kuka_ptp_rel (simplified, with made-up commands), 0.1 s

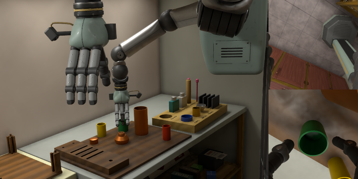R joints 80 51 -111 79 -60 0 13, 532 -388 68, -1 2 -100, -27 96 3, 61, tips 0 -41 145, 23 103 129, 0 38 146, -23 98 133. L joints 15 127 -7 128 -73 34 -144, 333 449 432, 0 0 -100, 0 -100 0, 126, tips 0 76 145, 23 -74 147, 0 -74 147, -23 -74 147. Torso joints 917. Base. Camera 70 1122 599, 25 -94 -24, -97 -24 -5

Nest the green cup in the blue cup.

R: GRIP(50.7)
R: SET_thumb({thumb_x 0.0, thumb_y 3.1, thumb_z 0.0})
R: SET_middle({middle_x 0.0, middle_y -3.6, middle_z 0.0})
